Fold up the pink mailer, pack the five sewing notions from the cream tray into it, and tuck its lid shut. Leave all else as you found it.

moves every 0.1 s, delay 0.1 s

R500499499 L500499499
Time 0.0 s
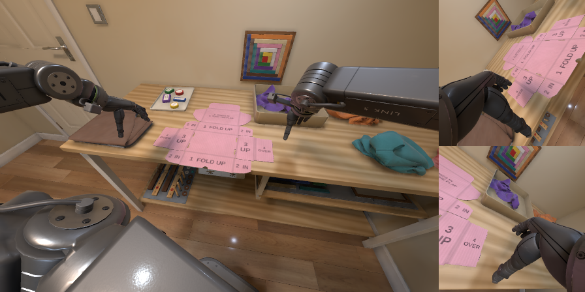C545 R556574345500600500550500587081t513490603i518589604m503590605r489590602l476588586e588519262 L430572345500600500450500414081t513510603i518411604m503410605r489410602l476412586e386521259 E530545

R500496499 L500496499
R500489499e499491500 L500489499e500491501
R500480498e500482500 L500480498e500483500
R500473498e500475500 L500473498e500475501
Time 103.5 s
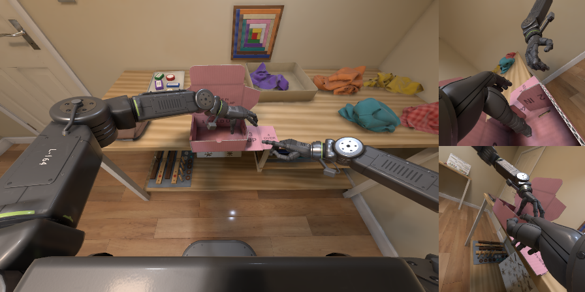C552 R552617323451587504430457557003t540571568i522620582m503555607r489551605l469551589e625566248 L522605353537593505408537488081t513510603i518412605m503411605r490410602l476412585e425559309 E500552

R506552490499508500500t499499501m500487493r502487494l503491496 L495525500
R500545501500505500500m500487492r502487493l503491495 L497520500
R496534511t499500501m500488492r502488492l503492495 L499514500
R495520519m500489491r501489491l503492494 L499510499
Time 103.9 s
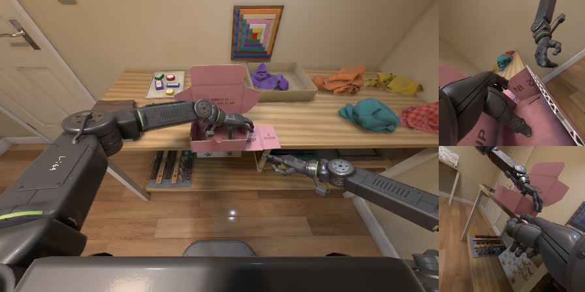C552 R554634321450586508436457563000t539571569i522620582m504537599r492534597l475540585e623575247 L521613354537593505408538488081t513510603i518412605m503411605r490410602l476412585e425565308 E500552

R495508524500500499500m500490490r501489491l503492494 L499507499i500498499
R496503528t501500499m500491490r501491491l503493493e490511521 L499507499
R497501525m500493490r501494492l503493493 Lt500501500l500501501
R498500516t502500498m500495492l502493492
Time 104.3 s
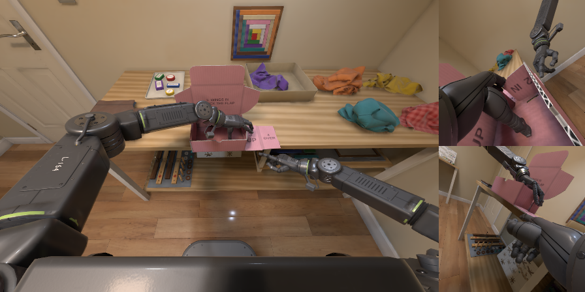C552 R553638329451587508436457563000t539571569i522620582m504525587r493521586l479531577e619581254 L521614355536593505408537488081t513510603i518413605m503411605r490410602l476411585e426564309 E500552

Rt500499500m500498494r500499495l502494492 Li500497499
Rt494498504m500499495r500499496l500494491 Li500496499
Rt490499505m500500495r500499496l500496492 Ll500501501
Rt490499504m500500495r500500496l500498493 Lt499502499
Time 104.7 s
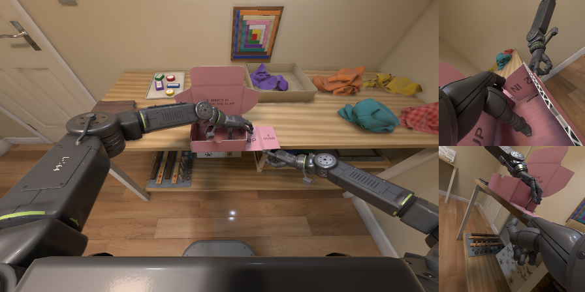C552 R553639332451587508436458564000t536570570i522620582m504522578r493519579l480523566e619581255 L521615355536593505408536488081t513510604i518410604m503411605r490410602l476412585e426564309 E500552

Rt491500502m500501496r500500496l500499495 Li500501500
Rt495500501m501501496r500500496l500500496 Li500503501m500511500r500505500l500508504
Rm501501496r500500496l500501496 Li500512503m500515501r499515503l500508504
Rm500501496r500500496 Li501515503r498515503l500506503
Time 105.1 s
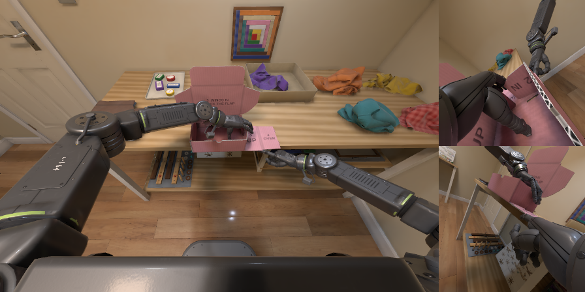C552 R553639332451587508436458564000t526570573i522620582m505523572r493519574l480521559e619581255 L521614355536593505408536488081t513510603i518412604m503416605r490413603l477417588e426564309 E500552

Rm500501496r500500496l500501497 Li503515503m500515499r497515501l499500500
Rm500501496r500501496l500502497 Lt499503499i503515501m500514498r499515500
Rm500501496r500501496l500502497 Lt499504499i504516500m500514497r500515499l499500500
Rm500502496r500501496l500502497 Li503516499m500514496r501515498l500502501
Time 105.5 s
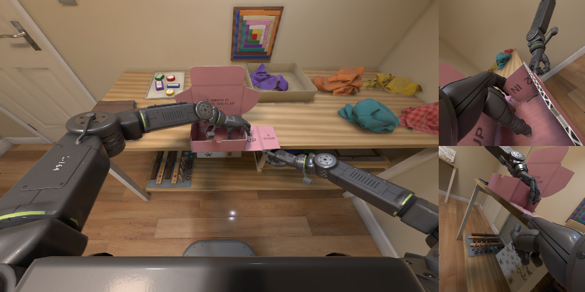C552 R553639332451587508436458564000t526570573i522620582m505524567r493519569l480523555e619581255 L521614355535593505407536488064t513510603i521431608m503435605r487433605l476421590e426564309 E500552

Rm500502496r500501496l500502497 Lt499505498i500515498m501513495r501514497
R499499500m500502496r500501496l500502497 Lt499506498i497514497m501513495r502514496l501500500
Rm500502496r500501496l500502497 Lt499507498i495514496m501512494r502513495l502499500
Rm500502496r500502496l500502497 Lt499501500i496513495m500511493r502513494l501505502
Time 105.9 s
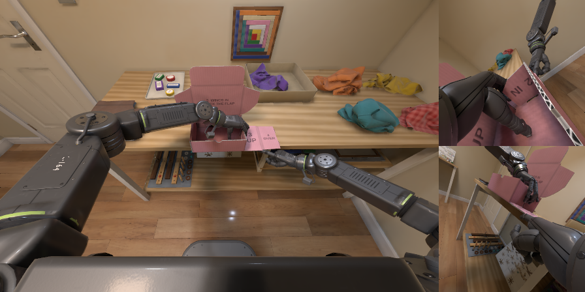C552 R553639332451587508436458564000t526570573i522620582m505526562r493521564l479526551e619581255 L521614355536593505407536488047t513510603i521450605m504451599r489450601l476422591e426564309 E500552

Rm500502497r500502496l500502497 Li497513494m500511492r501512493
Rm500503497r500502496l500502497 Li499511494m500510492r501512493
Rm500503497r500502496l500503497 Li499512492m500509491r502511492
Rm500503497r500502497 Li499511491m500508490r502510491
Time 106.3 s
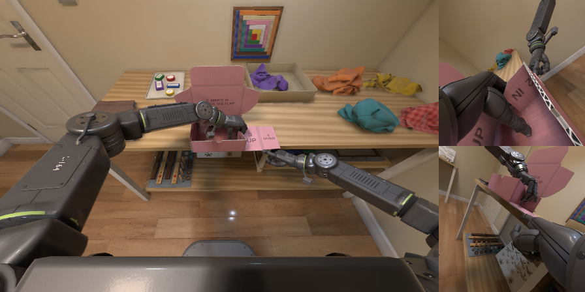C552 R553638332451587508436458564000t526570573i522620582m505529558r493523559l479529547e619581255 L521615355535593505407536488033t513510604i517465599m504465589r491465593l477427592e426564309 E500552

Rm500503497r500502497 Li499506495m501507491r502509491l497498499
Rm500503497r499502497l501501500 Li500502496m501504492r502509490l497510502
Rr499503497 Li500498499m501502494r500508490l499514502
Rr499503497 Li501495500m500500495r498506491l499514502
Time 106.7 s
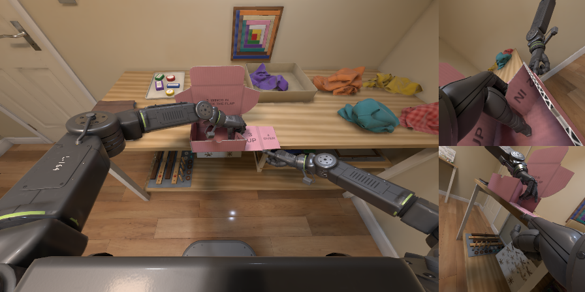C552 R553638332451587508436458564000t526570573i522620582m505533554r492526554l480531546e619581255 L521615355535593505407536488025t513510604i516472592m505472578r493476582l474431593e426564309 E500552

Rr500503497 Lm500500495r498502495l501513500
Rr500503497 Li500498498m500500497r498496500l503513499
Rr500503497 Li500504495r499494502l504512498
Li500507493r501494502l505511497
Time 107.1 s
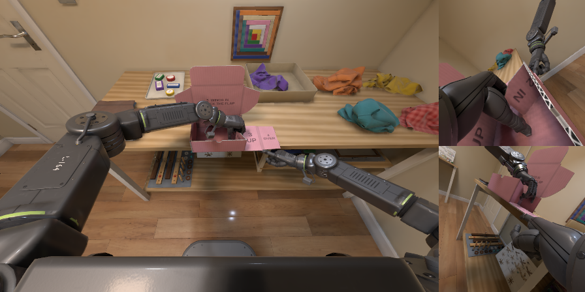C552 R553638332451587508436458564000t526570573i522620582m505534553r492530550l480531546e619581255 L521615355535593505407536488027t513509604i517468591m505472573r491478576l476449594e426564309 E500552

Li498508490r501494501l504510496
Li498508490r501494501l504508496
Li497506490r501496499l503506496
Li497503493r502500495l502505497
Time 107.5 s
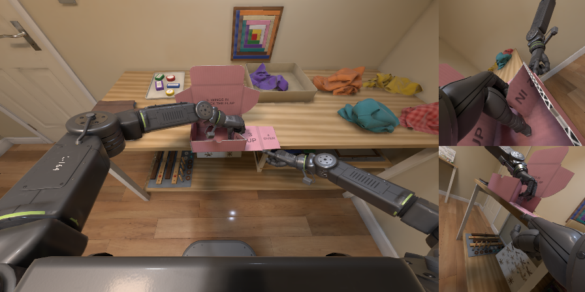C552 R553638332451587508436458564000t526570573i522620582m505534553r492531549l480531546e619581255 L521615355535593505407536488022t513510604i515477580m505472573r492471577l481461589e426564309 E500552

hold
Li502495501l502504497
Li503496501
Li502497499l502502497
